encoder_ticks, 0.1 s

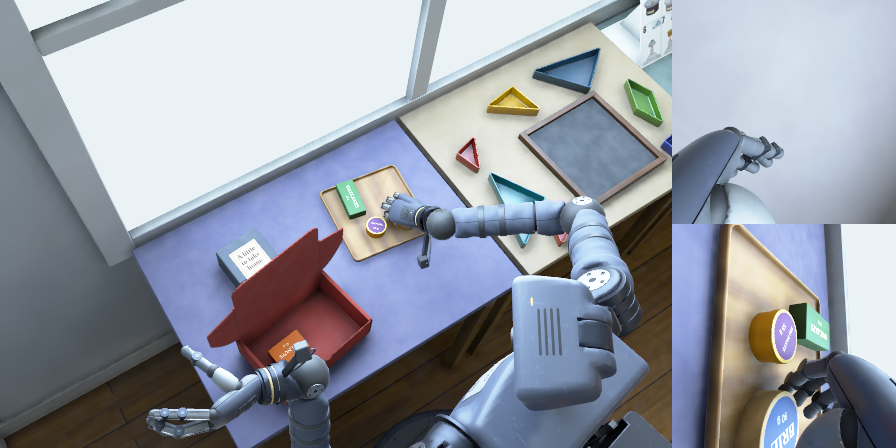R joints 40 49 -70 93 10 -52 26, 579 -312 29, 23 -52 -83, 88 47 -5, 66, tips 15 5 125, 21 87 125, 4 86 125, -13 80 121, -27 82 109. L joints 23 18 -1 140 118 82 -72, 438 430 546, 86 48 17, 51 -83 -22, 96, tips 15 12 123, 21 -106 124, 4 -106 125, -13 -107 122, -28 -104 102. Torso joints 737. Base. Camera 63 472 1603, 34 -35 -87, -68 -74 3
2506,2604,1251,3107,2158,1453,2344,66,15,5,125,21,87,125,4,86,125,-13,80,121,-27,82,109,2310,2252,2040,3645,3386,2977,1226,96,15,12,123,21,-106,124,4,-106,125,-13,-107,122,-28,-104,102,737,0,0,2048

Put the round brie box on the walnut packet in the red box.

2513,2612,1254,3125,2170,1440,2337,52,15,16,125,21,80,125,4,81,124,-13,80,121,-27,82,109,2309,2252,2040,3645,3386,2977,1226,96,15,12,123,21,-106,124,4,-106,125,-13,-107,122,-28,-104,102,737,0,0,2048
